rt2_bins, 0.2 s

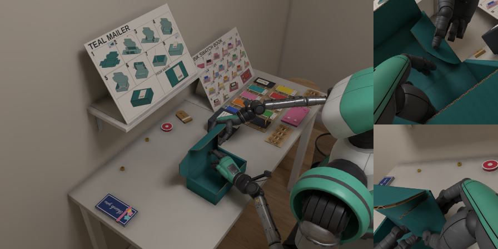R 548 -55 127, -9 82 -57, 99 10 -1, 21, tips 15 23 123, 23 59 125, 7 58 123, -10 40 63, -22 39 57. L 496 -3 55, 71 -19 -68, -66 18 -73, 96, tips 15 7 123, 24 -106 124, 6 -106 126, -10 -40 66, -21 -39 59. Base. Camera -13 855 1112, 47 -60 -64, -80 -60 -1

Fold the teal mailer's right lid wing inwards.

0 124 117 128 128 128 128 78 128 113 128 128 142 127 127 143 128 128 128 128 127 128 129 128 128 128 128 128 128 0 128 128 128 128 128 128 128 128 128 128 128 128 128 128 128 128 128 128
